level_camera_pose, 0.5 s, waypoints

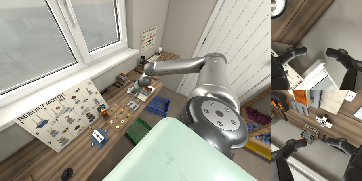R 11 525 559, -19 76 62, -39 52 -76, 39, tips 0 -29 129, 23 102 129, 0 28 131, -23 101 131. L -611 423 -38, -59 77 26, -81 -57 -15, 39, tips 0 29 129, 23 -102 130, 0 -27 131, -23 -103 129. Base. Head -42 46. Camera 682, 0 72 69, 100 0 0
R503631390481576562461552424039t500500500i500500500m500500500r500500500 L347606241441577526419443485039t500500500i500500500m500500500r500500500 B500500500 E500500

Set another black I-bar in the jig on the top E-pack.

R481635386473578557517562423073t500480516m500518516r500502498 Lm500499500
